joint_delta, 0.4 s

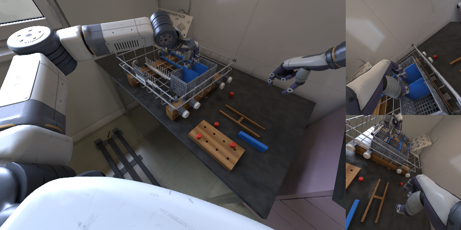R joints 78 55 -53 95 89 -80 -7, 582 -259 224, 0 -1 -100, 72 70 0, 25, tips 15 19 124, 15 75 125, 6 44 74, -10 40 66, -22 39 59. L joints 102 40 -94 96 72 -48 37, 656 89 222, 22 -12 -97, -85 47 -25, 20, tips 15 -29 125, 23 -64 125, 6 -65 125, -10 -40 66, -21 -39 60. Torso joints 569. Base. Camera 122 21 513, 59 17 -79, 28 -96 0

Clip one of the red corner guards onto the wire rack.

R447503455694338544805499t500500500i500500500m500500500r500500500l500500500 L507499506497511491493499t500501500i500499500m500500500r500500500l500500500 B500500500
